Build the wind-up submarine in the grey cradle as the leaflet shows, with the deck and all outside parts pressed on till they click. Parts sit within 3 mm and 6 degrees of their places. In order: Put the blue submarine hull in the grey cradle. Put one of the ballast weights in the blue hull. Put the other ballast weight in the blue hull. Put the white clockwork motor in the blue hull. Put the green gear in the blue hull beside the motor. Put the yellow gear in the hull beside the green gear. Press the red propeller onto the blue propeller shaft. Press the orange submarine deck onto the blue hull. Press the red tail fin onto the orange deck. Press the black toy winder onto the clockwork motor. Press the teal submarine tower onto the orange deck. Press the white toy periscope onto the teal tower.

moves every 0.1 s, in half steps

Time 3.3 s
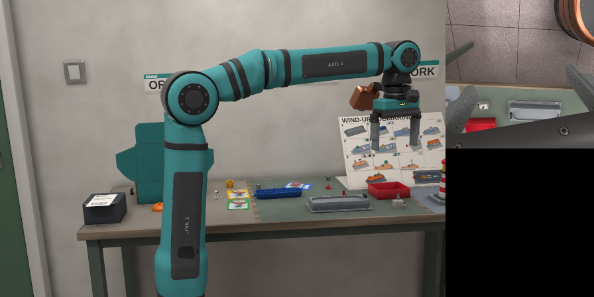C513 R611569525500600500405500470110

R499498497
B501504500
B505515500
B511531499
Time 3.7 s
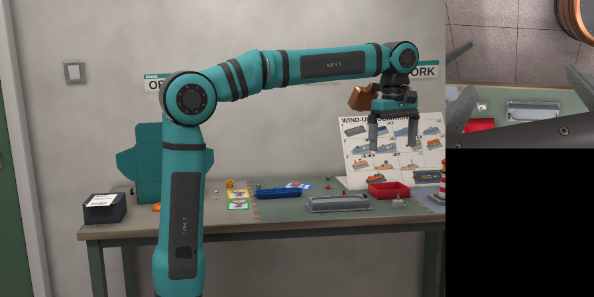C513 R608569525499600500405499470110

R492494498 B516545499
B519554499
B520557499
B519555499
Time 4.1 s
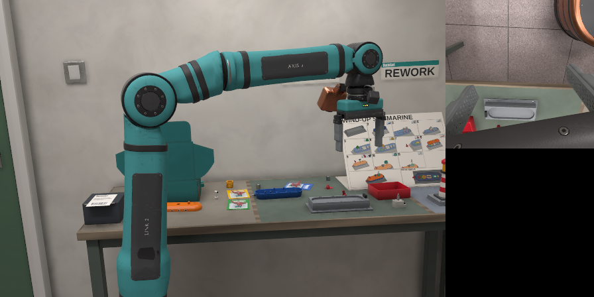C513 R587568525500600500404500471110

B517548499
B513537500
B508522500
hold
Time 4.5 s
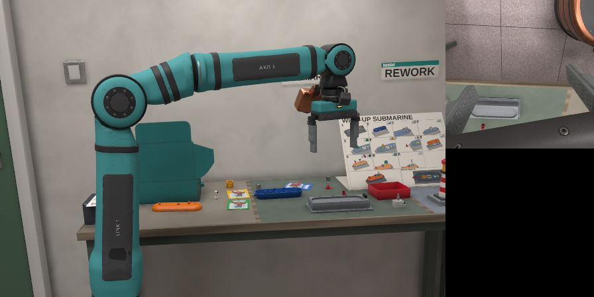C513 R570568526500600500404500471110

hold
hold
hold
hold
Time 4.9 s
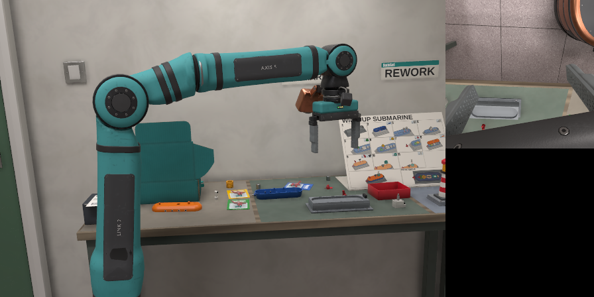C513 R571569526500600500404500471110

hold
hold
R492492523500488500500
R482492551500478500464
R473504591500464500500
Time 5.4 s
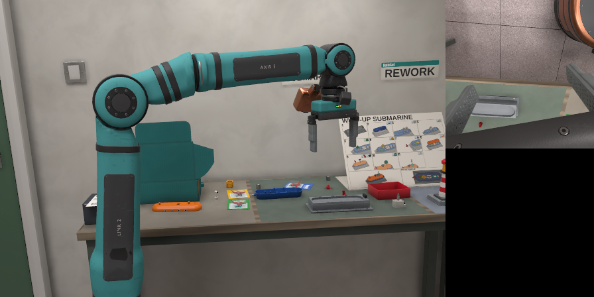C513 R570568529500600500406500466104

R466526619500460500500
R463546635500456500500
R460560642502458501500
R460568642502458501500
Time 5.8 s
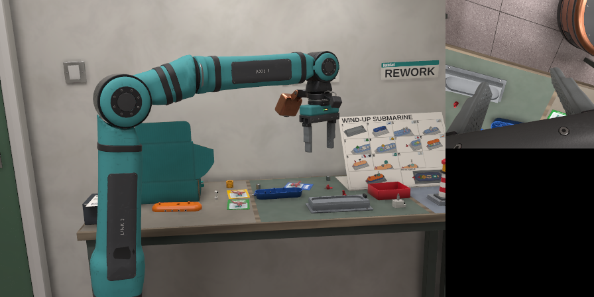C513 R565574549500600499416500445074

R460572642502458501500
R460574642502458501500
R460576642502456501500
R460576642502454501500
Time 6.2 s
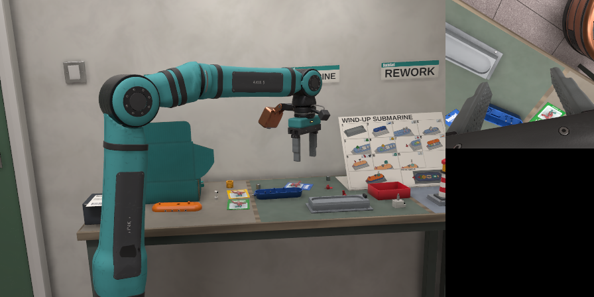C513 R559586573500600499431499427074

R460578641502452501500
R462578641502448501500
R463576640502442501500
R465580640502436501500
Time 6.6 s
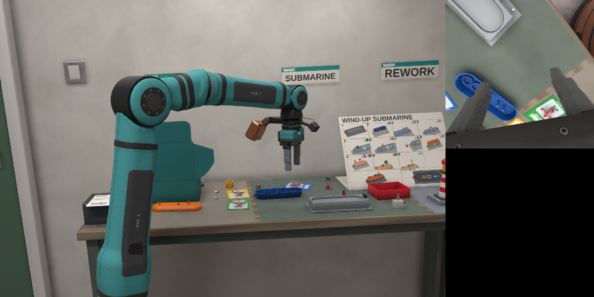C513 R553599596500600499455499411074

R464582638502430501500
R467586632502430501500
R469586622502436501500
R475580596502452501500
